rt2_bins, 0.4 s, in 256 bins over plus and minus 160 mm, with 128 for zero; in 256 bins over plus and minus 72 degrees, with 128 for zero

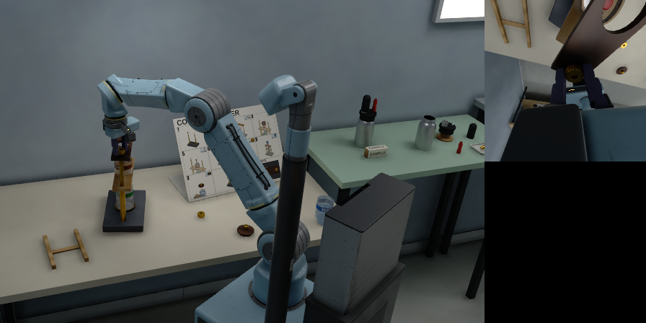R 639 89 295, 0 0 -100, 1 -100 0, 25. Base. Camera -628 1089 1159, 54 -69 -49, -76 -64 6

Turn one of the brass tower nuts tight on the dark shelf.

0 135 124 128 128 127 43 255 128 128 128
